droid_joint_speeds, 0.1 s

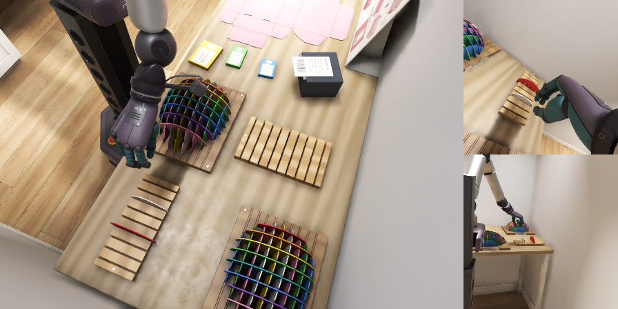R joints 12 40 -18 108 97 -25 -51, 475 -322 155, 3 -17 -99, 22 -96 17, 8, tips 15 35 124, 24 58 125, 7 58 125, -10 40 66, -22 39 59. Torso joints 742. Base. Camera 778 -460 754, -23 38 -90, 82 57 3

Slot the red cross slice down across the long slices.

[0.41, 0.45, 0.00, -0.69, 0.35, 0.23, -0.58, 0.92, 0.000, 0.000, 0.000, 0.000, 0.000, 0.000, 0.000, 0.000, 0.000, 0.000, 0.000, 0.000, 0.000, 0.000, 0.000, 0.000, 0.000, 0.000, 0.00]
